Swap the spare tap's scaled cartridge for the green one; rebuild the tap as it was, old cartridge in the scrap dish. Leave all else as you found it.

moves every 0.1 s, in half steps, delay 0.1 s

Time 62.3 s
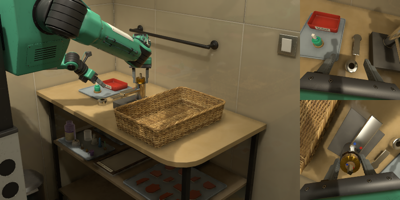C522 R491660714500600500400500498054e487597621 L435668727552571548568500427076e313627694

R501498497500398500500e508480505
R499498498501396502500
R500498496501396502500
R500496496500394500500
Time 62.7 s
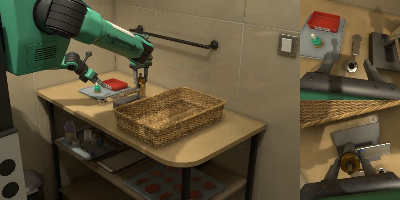C522 R491660714500600500430500428054e490594621 L435668727552571548568500427076e313627694

R498498494500398500500
R497496495498396501500
R498498494498396501500
R497498492498394501500e503484508
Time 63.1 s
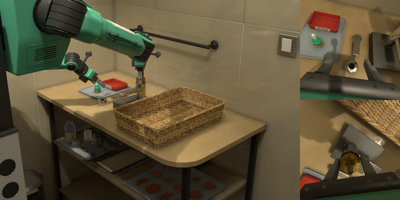C522 R491660715500600500501500400050e491593622 L435668727552571548568500427076e313627694

R500498493498396501490
R500498493498396501490
R500498493498396501490
R500498493498396501500
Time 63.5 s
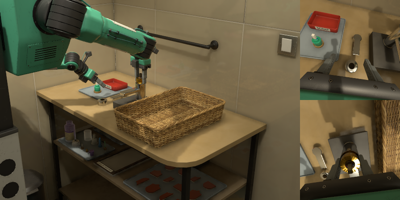C522 R491660715500600500572500431046e492590622 L435668727552571548568500427076e313627694

R500498493498404501500
R499494491498440501500
R501490490498478501500
hold
